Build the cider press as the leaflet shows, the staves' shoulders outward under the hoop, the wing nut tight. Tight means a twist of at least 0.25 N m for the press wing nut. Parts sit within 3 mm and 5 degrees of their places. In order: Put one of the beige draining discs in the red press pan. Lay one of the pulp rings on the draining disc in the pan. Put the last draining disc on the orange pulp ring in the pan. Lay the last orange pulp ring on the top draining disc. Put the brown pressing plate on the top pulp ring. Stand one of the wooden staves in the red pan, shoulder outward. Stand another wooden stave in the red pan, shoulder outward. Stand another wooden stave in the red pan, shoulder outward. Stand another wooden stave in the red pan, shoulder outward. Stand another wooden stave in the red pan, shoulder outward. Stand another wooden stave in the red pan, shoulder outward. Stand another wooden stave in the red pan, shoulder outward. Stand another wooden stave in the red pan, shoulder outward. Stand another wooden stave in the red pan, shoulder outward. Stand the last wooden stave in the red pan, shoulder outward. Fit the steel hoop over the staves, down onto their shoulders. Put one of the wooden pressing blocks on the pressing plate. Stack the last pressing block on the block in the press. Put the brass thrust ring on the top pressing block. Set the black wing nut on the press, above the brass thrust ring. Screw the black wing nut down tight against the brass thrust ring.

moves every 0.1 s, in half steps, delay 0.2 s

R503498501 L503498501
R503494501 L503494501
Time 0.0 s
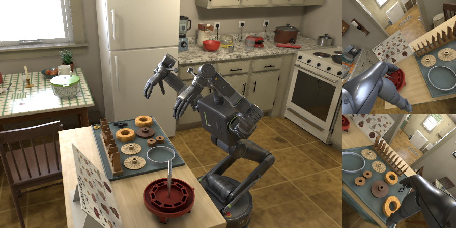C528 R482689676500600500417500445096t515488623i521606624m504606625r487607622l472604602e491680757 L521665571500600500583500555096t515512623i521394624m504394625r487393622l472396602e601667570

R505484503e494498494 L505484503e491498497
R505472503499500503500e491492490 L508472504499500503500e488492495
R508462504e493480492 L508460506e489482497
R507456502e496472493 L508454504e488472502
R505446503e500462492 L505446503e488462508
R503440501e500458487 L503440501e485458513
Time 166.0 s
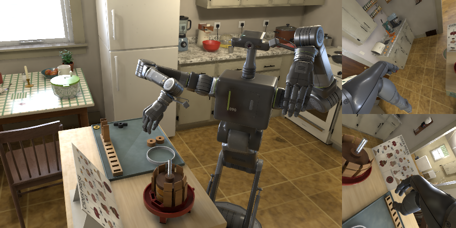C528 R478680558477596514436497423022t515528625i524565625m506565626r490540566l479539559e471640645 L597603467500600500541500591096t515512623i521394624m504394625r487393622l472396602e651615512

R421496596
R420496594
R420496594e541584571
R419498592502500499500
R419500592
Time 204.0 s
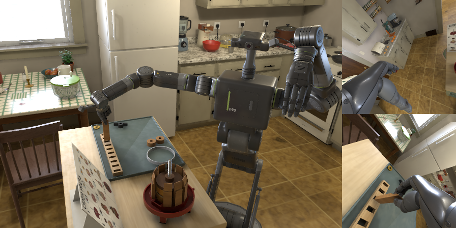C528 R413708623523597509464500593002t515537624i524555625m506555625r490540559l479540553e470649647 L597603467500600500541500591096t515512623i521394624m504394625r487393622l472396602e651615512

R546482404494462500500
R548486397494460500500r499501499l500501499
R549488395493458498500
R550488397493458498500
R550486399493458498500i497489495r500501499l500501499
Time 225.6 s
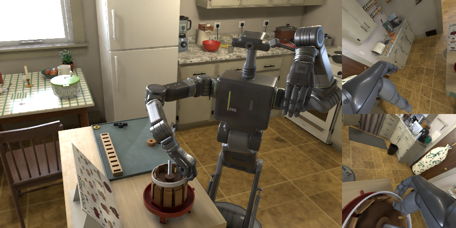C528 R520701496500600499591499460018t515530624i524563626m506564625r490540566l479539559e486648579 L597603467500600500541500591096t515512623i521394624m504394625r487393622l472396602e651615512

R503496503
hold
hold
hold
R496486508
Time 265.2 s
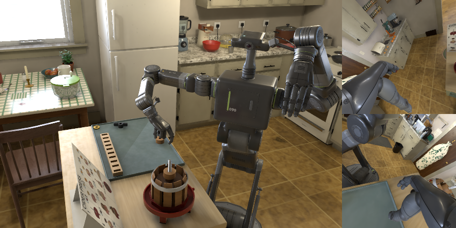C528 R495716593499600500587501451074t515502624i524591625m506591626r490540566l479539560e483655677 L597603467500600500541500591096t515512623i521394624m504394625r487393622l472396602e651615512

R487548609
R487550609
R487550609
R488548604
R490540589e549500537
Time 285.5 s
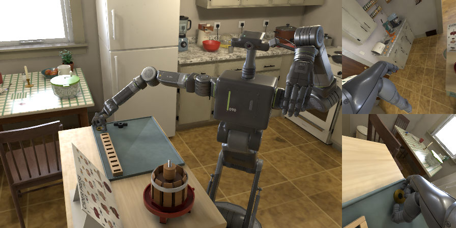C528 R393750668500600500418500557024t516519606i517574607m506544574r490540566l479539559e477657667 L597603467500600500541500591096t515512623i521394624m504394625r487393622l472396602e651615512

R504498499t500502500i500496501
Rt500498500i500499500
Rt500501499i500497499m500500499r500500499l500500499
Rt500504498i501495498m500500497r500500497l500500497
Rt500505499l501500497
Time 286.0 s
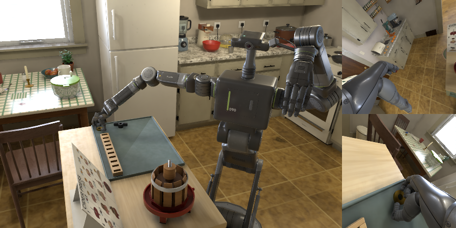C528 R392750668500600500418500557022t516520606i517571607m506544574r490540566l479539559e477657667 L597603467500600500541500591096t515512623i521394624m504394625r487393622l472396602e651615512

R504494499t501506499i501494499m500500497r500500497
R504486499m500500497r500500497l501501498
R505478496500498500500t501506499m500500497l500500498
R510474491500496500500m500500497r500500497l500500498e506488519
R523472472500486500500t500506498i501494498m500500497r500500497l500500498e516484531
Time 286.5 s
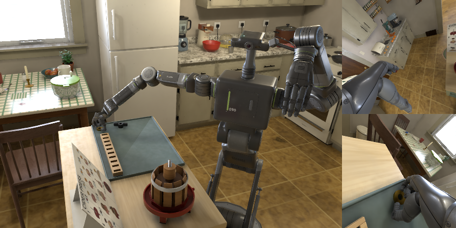C528 R393748668500600500418500557020t517522607i517570607m506544569r490540561l479540555e478656668 L597603467500600500541500591096t515512623i521394624m504394625r487393622l472396602e651615512

R543466443500474500500e526480544 Le500498500
R558460417500464500500m500500497r500501497l500501498
R565456407501460502500
R569456403500456500500
R570458401498456501500m500501498r500501499l500501499
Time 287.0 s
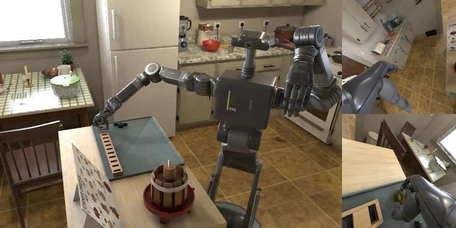C528 R402741654500600501408500538019t517522607i517570607m506544565r490541557l478540552e484652679 L597603467500600500541500591096t515512623i521394624m504394625r487393622l472396602e652615512

R569458403499456498500
R570458401499456498500
R570458401499456498500r499502499
R570458401500456500500e506498506
R569458403500456500500e503504503
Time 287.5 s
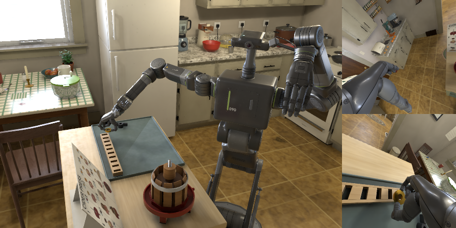C528 R417732632500600501400500506020t517522607i517570607m506545563r490541557l478541551e489648684 L597603467500600500541500591096t515512623i521394624m504394625r487393622l472396602e651615512

R570458401500456500500
R570458401497456499500
R570460401499456498500
R569458403499458498500
R570458401500458500500
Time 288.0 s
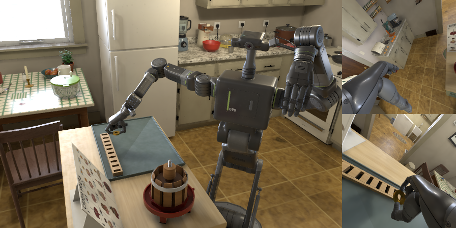C528 R434721606499600501406500466020t517522607i517570607m506545563r490543556l478541551e488649683 L597603467500600500541500591096t515512623i521394624m504394625r487393622l472396602e651615512

R571458403500456500500
R569458403500456500500
R569458403499456498500
R570458401499458498500
R570456401497456499500
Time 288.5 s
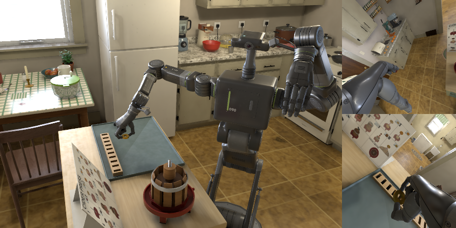C528 R449712584499600501422500437020t517522607i517570607m506545563r490543556l478541551e482650675 L597603467500600500541500591096t515512623i521394624m504394625r487393622l472396602e651615512

R571456403498458501500
R571456403500456500500
R571458403500456500500
R569458403500456500500
R569458403500458500500e473506406
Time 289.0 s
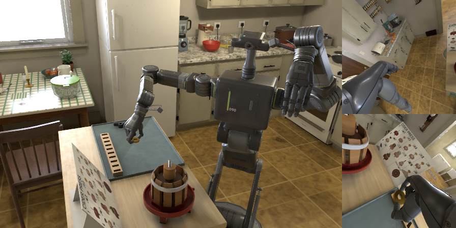C528 R465703560500600501450500414020t517522607i517570607m506545563r490543556l478541551e473654658 L597603467500600500541500591096t515512623i521394624m504394625r487393622l472396602e651615512

R569458403500458500500e478496402
R571456403498456501500e486494400
R571458405497456499500
R571458405499458498500
R569458405500458500500
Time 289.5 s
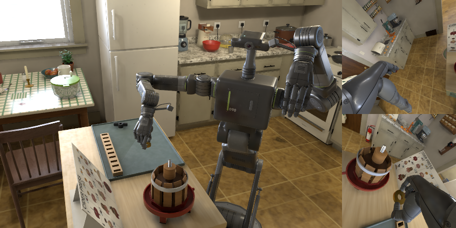C528 R481693536499600500484500401020t517522607i517570607m506545563r490543556l478541551e468654634 L597603467500600500541500591096t515512623i521394624m504394625r487393622l472396602e651615512

R571456405498458501500
R570458407498458501500
R570458407498456501500
R559476421500462500500e531488405
R542506445500476500500
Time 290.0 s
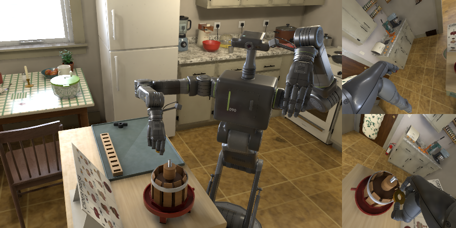C528 R497683513500600500520500402020t517522607i517570607m506545563r490543556l478541551e472653606 L597603467500600500541500591096t515512623i521394624m504394625r487393622l472396602e651615512

R521522475500490500500
R508518493498496501500
hold
hold
hold
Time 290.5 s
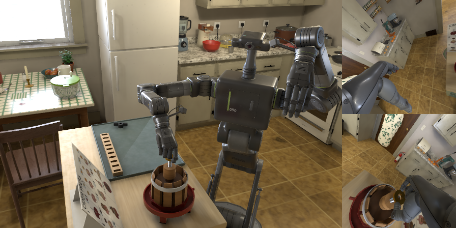C528 R504685502500600500535500406020t517522607i517570607m506545563r490543556l478541551e475653598 L597603467500600500541500591096t515512623i521394624m504394625r487393622l472396602e651615512

hold
hold
R501498504
hold
hold
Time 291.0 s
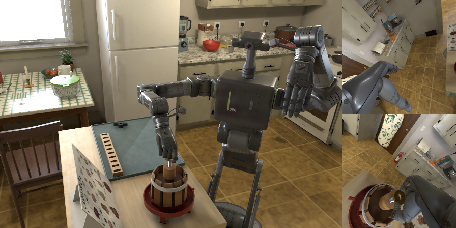C528 R504685502500600500535500406020t517522607i517570607m506545563r490543556l478541551e475653598 L597603467500600500541500591096t515512623i521394624m504394625r487393622l472396602e651615512

hold
hold
R503496503504500499500
R506498505505500496500
R506502505505500496500
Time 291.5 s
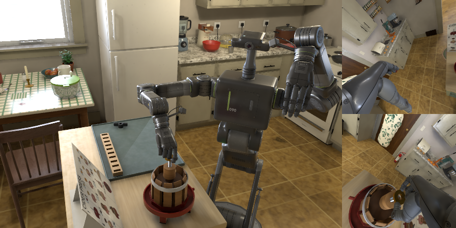C528 R504685503500600501535501406020t517522607i517570607m506545563r490543556l478541551e475653598 L597603467500600500541500591096t515512623i521394624m504394625r487393622l472396602e651615512

R503510503
R501514502
R501516502
R501516502
R503518503
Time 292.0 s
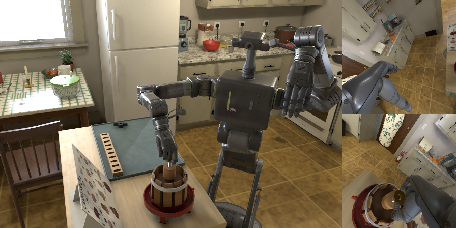C528 R504688503501600503535502406020t517522607i517570607m506545563r490543556l478541551e475654598 L597603467500600500541500591096t515512623i521394624m504394625r487393622l472396602e651615512

R503520503
R503522501
R501520502
R501516502
R503510501
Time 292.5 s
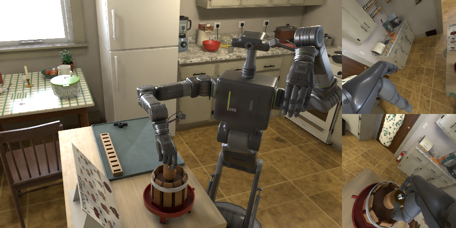C528 R504694503501600503535502406020t517522607i517570607m506545563r490543556l478541551e475657598 L597603467500600500541500591096t515512623i521394624m504394625r487393622l472396602e651615512

R503502501
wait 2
R503502503t500503499i500497499
Rt499500500i500499500
Rt500499500i500501500
Rt500498500i500502500
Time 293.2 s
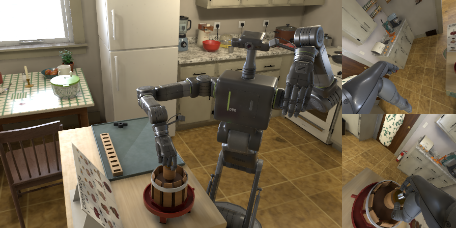C528 R504694503502600503535502406020t517522607i517571607m506545562r490543556l478541551e475657598 L597603467500600500541500591096t515512623i521394624m504394625r487393622l472396602e651615512

Rt500497500i500502500
Rt500497500i500503500
Rt499496500i499505500m500500504r500499504l500499502
R503500503m500498508l501498505
R503486503m500498512r500498507l500499504
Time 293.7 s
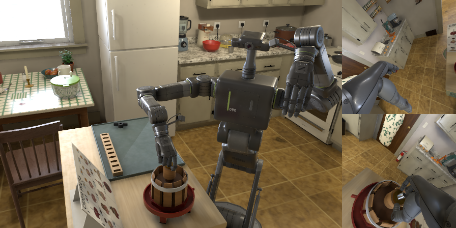C528 R504694503502600503535502406026t517519607i517574608m506545562r490543556l478541551e475657598 L597603467500600500541500591096t515512623i521394624m504394625r487393622l472396602e651615512

R505474503m500499509
R507464502m500500508r500501503l500500502
R504464501m500501507r500500502
R503476501m500500502r500500502
R501488502r500499502l501500502
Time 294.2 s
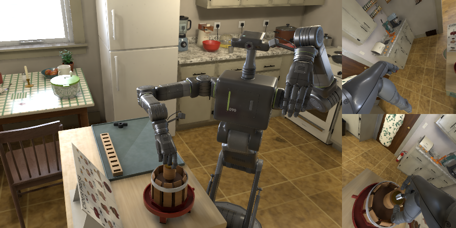C528 R504689503502600503535502406029t516516607i516577607m506543575r490542564l478540557e475655598 L597603467500600500541500591096t515512623i521394624m504394625r487393622l472396602e651615512

R501496502m500500497
hold
Rl500500501
Rt501500501i500501502m500500501
Rt502496508i500507510m499501512
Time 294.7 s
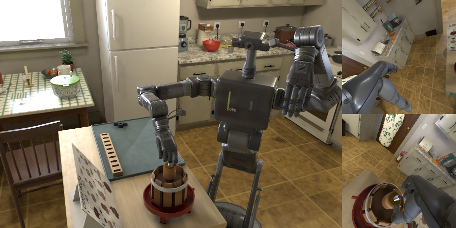C528 R504688503501600503535502406029t516516607i516577608m506544574r490541566l478540559e475655598 L597603467500600500541500591096t515512623i521394624m504394625r487393622l472396602e651615512

Rt502487515i502518516m498514534
Rt499477515i504524514m499544547l501499500
Rt499477509i507519507m501558538
Ri506509501m501542517
Rt499493499i504502499m502526502
hold
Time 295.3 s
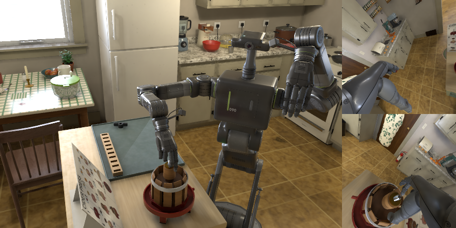C528 R504688503501600503535502406090t516492624i521605625m505590626r490540566l479539559e475655598 L597603467500600500541500591096t515512623i521394624m504394625r487393622l472396602e651615512

hold
hold
Ri500501500m500501500
hold
hold
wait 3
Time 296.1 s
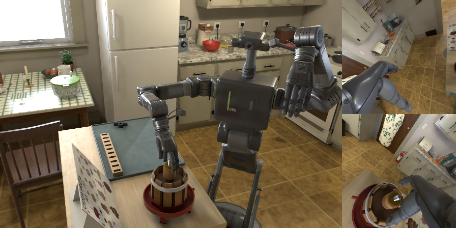C528 R504688503501600503535502406096t515488623i524606624m507606625r490540566l479539559e475655598 L597603467500600500541500591096t515512623i521394624m504394625r487393622l472396602e651615512

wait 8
R501472502t500510501i500490501m500494500
R498448507t500516501i500484501m500489500e500474500
R487440531t500515501i500485501m500488500
R473456563501504502500t499512500i500487500m500488500
R459474592500506500500i500494500m500488500
R450488610500506500500t500507500i500495500m500489500
R446498617500506500500t500504500i500497500m500495500
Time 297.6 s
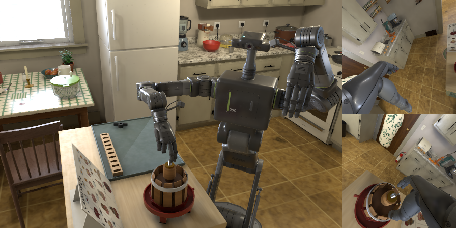C528 R501678511501600503533502406068t515506624i523587625m506591625r490540566l479539559e472651607 L597603467500600500541500591096t515512623i521394624m504394625r487393622l472396602e651615513

R446502617500506500500t500502500i500498500m499500500
R447504615500506500500t500506500i500496500m500499500r500500499
R449508612500506500500t500501500i500499500r500500501
R449516612500506500500t500505500i500497500m500496500r500500499
R449524612502506499500t500498500i500501500m500499500r500500501
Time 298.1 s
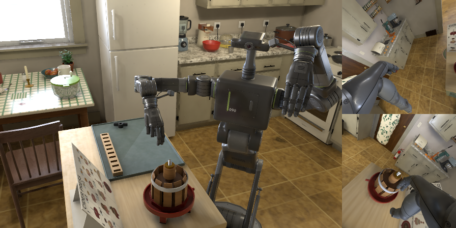C528 R488679538501600501528501404055t515513624i523582625m506584625r490540565l479539559e468653636 L597603467500600500541500591096t515512623i521394624m504394625r487393622l472396602e651615512

R451532611502506499500
R450536610500508500500t500497500
R450542610501508502500
R452544609501506502500
R453544606500506500500e552494593
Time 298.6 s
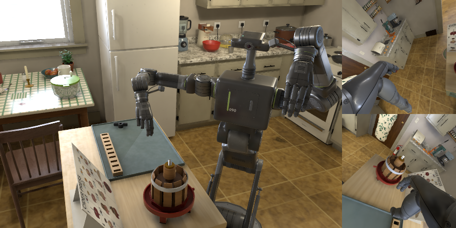C528 R474687568501600501522501402055t515512624i523582625m506582625r490540566l479539559e476652666 L597603467500600500541500591096t515512623i521394624m504394625r487393622l472396602e651615512

R451544607500506500500
R451544605500506500500
R451546607502506499500
R451544605500508500500
R451544605501508502500
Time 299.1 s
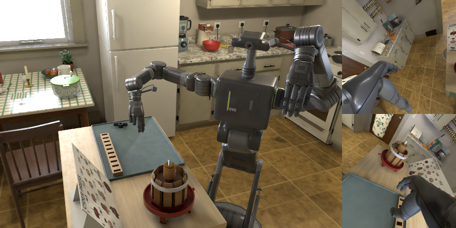C528 R464697592501600501518500402055t515512624i523582625m506582625r490540566l479539559e490651686 L597603467500600500541500591096t515512623i521394624m504394625r487393622l472396602e651615512

R451544605501506502500
R451544605500506500500e535514531
R450544603500506500500e529518525
R449544606500508500500e528520523
R451544605503506501500
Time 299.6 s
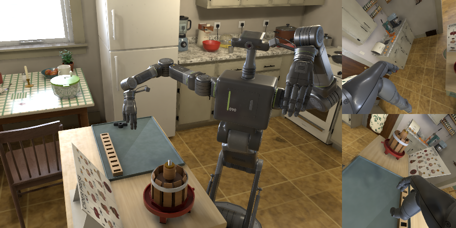C528 R452709618501600500512500401055t515512624i523582625m506582625r490540566l479539559e500652695 L597603467500600500541500591096t515512623i521394624m504394625r487393622l472396602e651615512

R451544605503506501500
R452544603501506502500
R451544605500506500500
R450544603500506500500
R449544606501506502500
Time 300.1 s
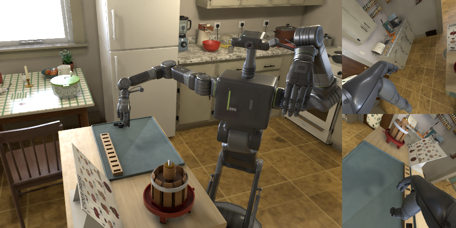C528 R439721646501600500506500400055t515512624i523582625m506582625r490540566l479539559e503657697 L597603467500600500541500591096t515512623i521394624m504394625r487393622l472396602e651615512

R450544603501508502500
R452544603503508501500
R459536586503506501500
R468526566503504501500
R480514538
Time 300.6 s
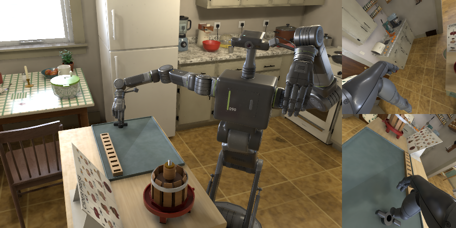C528 R427732671500600500500500400055t515512624i523582625m506582625r490540566l479539559e497664691 L597603468500600500541500591096t515512623i521394624m504394625r487393622l472396602e652615512

hold
R500498500
R504496499
hold
R503506501500500500500t500505500i500495500m500495500
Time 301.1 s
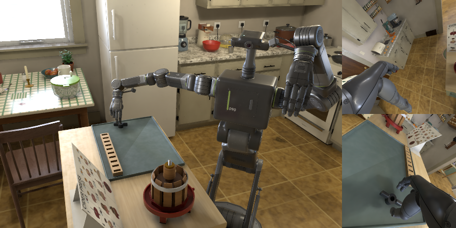C528 R425735676500600500500500400055t515512624i523582625m506582625r490540566l479539559e493666688 L597603467500600500541500591096t515512623i521394624m504394625r487393622l472396602e652615512

R503524503500496500500
R503538503500494500500t500505500i500495500m500495500
R502540499t500504500i500495500m500495500
R501528497t500504500i500495500m500495500e495530485
R503514497t500504500i500495500m500495500
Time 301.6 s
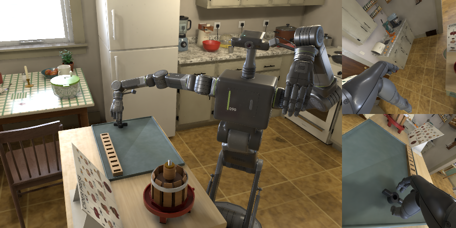C528 R425740677500600500502500400046t515516624i523577625m506577625r490540566l479539559e491670684 L597603468500600500541500591096t515512623i521394624m504394625r487393622l472396602e652615512

Rt500504500i500495500m500495500
R504496499t500504500i500495500m500495500
Rt500504500i500495500m500495500
Rt500504500i500501500m500495500
Rt500504500m500495500
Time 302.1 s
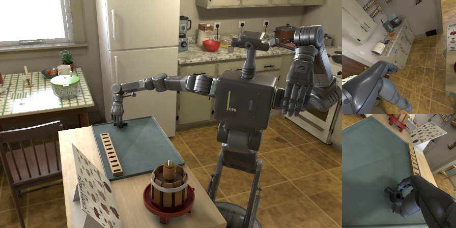C528 R425743677500600500502500400031t515523624i524569626m506569625r490540566l479539559e491672684 L597603467500600500541500591096t515512623i521394624m504394625r487393622l472396602e651615512

Rt500505500m500499500
Rt500505499i500496500m500497499r500500499
Rt501513496i499491498m500494497r500500497l500501498
Rt502520493i499487497m500489495l501500497
Rt502522493i499489497m500488495r500500497l501500497
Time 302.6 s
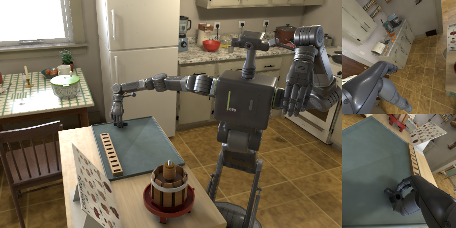C528 R425743677500600500502500400028t515525625i524570626m506567626r490540566l479539559e491672684 L597603467500600500541500591096t515512623i521394624m504394625r487393622l472396602e651615512

Rt501518495i499490498m499490497r500500497l501500498
Rt501516496i499491498m499491497r500500497l500500498
R503494495r500500497l500500498
Rm500492497r500500497l500500498
hold
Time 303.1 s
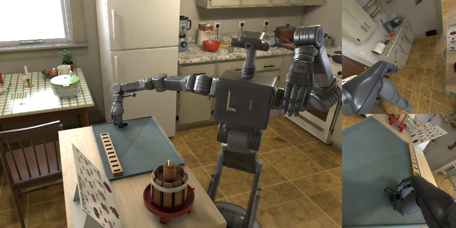C528 R425743677500600500502500400025t516526624i524567625m506565625r490540561l479539555e491672684 L597603467500600500541500591096t515512623i521394624m504394625r487393622l472396602e651615512

Rr500501497l500501498
hold
R503492495
R507476487
R513456475500496500500r500501499l500501499
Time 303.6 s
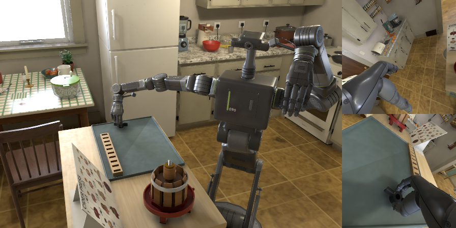C528 R425743677500600500502500400025t516526624i524567625m506565625r490541557l478540552e491672684 L597603467500600500541500591096t515512623i521394624m504394625r487393622l472396602e651615512

R526448450500490500500
R541448422500484500500
R549454401500480500500t501519494i499490497m500491496r499501499l500501499
R551456394500480500500t501522493i498489497m500490496
R551458392498478501500t502524492i498488496m500489495r499502499
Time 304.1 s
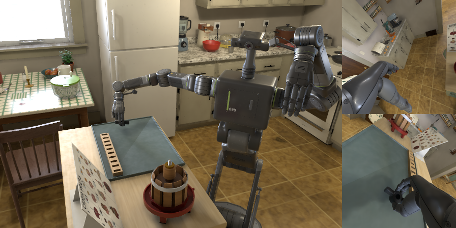C528 R431733664500600501511501401025t515526624i524567625m506565625r490542556l478541551e499666693 L597603468500600500541500591096t515512623i521394624m504394625r487393622l472396602e651615512

R551456392498478501500r500501500
R551456392497478499500
R551456392499480498500
R553458394500480500500
R553458394500480500500
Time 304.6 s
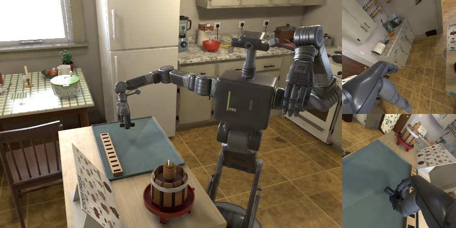C528 R443723638500600500529500404024t516527624i524567625m507565625r490543556l478542550e499662694 L597603467500600500541500591096t515512623i521394624m504394625r487393622l472396602e651615512

R553458394498478501500
R551458394499478498500
R549456395499478498500
R551456394500480500500
R552456392498480501500
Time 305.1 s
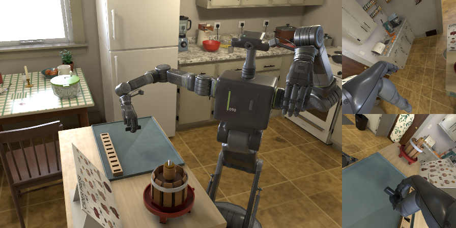C528 R454713612500600500545500411024t516527624i524567625m507565625r490543556l478542550e492659688 L597603467500600500541500591096t515512623i521394624m504394625r487393622l472396602e651615512

R553458394498478501500
R553458394499478498500
R552458396500480500500
R552456396500480500500
R552456396498480501500
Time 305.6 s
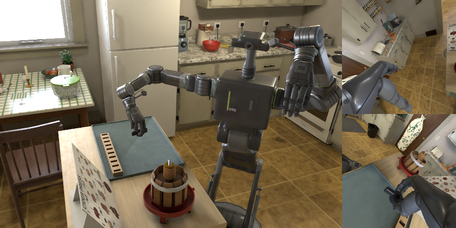C528 R467703584500600500562500421024t516527624i524567625m507565625r490543556l478542550e480656673 L597603467500600500541500591096t515512623i521394624m504394625r487393622l472396602e651615512

R551456394498478501500
R552458396500478500500
R553456394500478500500
R552456396500480500500e481474391
R552456396498480501500
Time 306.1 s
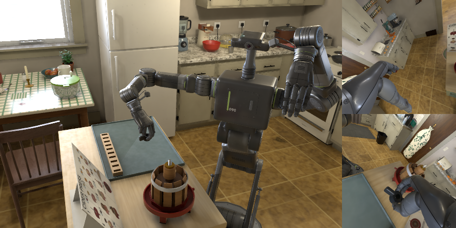C528 R479693558500600500575500434024t516527624i524567625m507565625r490543556l478542550e470652649 L597603467500600500541500591096t515512623i521394624m504394625r487393622l472396602e651615512

R552456398498480501500
R552458398498480501500
R554456397500478500500
R552456398500478500500
R551458401500480500500e531472384
